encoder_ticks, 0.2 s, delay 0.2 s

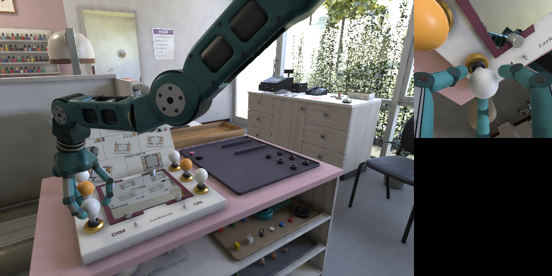R joints -19 40 50 -5 -65 -167, 569 163 93, -26 -3 -97, -96 -11 26, 52, tips 0 -34 152, 30 17 152, -30 17 153. Torso joints 837. Base. Camera 21 375 427, 60 -74 -30, -78 -62 -2
1836,2501,2614,1986,1308,151,52,0,-34,152,30,17,152,-30,17,153,837,0,0,2048

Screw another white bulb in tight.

1836,2499,2616,1986,1308,151,43,0,-30,152,26,15,152,-25,14,153,837,0,0,2048
